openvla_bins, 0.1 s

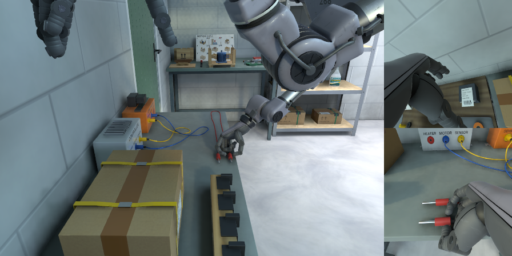R 139 108 992, -6 98 -19, -93 1 37, 10, tips 16 29 108, 22 64 109, 5 44 74, -11 40 66, -27 38 59. L -81 -96 287, 2 92 40, 93 -17 34, 96, tips 15 12 123, 26 -105 124, 5 -106 125, -16 -106 122, -40 -102 103. Base. Camera 498, -2 -92 -40

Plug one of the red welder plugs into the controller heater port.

128 129 128 128 128 128 27 128 128 128 128 128 128 128 128 128 128 128 128 128 128 128 128 128 128 128 128 128 255 128 128 128 128 128 128 128 128 128 128 128 128 128 128 128 128 128 128
